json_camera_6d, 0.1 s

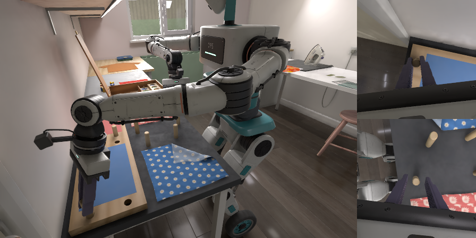R -3 -34 893, 6 96 26, -99 9 -10, 46. L -238 224 459, -20 94 28, -68 -34 65, 18. Base. Camera 475, -3 -87 -49
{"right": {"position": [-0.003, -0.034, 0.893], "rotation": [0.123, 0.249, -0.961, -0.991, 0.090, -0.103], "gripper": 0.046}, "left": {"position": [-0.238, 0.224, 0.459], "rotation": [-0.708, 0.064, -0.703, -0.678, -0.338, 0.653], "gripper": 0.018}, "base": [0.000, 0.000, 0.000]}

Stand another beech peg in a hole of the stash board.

{"right": {"position": [-0.003, -0.020, 0.901], "rotation": [0.123, 0.247, -0.961, -0.991, 0.089, -0.103], "gripper": 0.046}, "left": {"position": [-0.238, 0.231, 0.462], "rotation": [-0.708, 0.063, -0.703, -0.678, -0.338, 0.653], "gripper": 0.014}, "base": [0.000, 0.000, 0.000]}
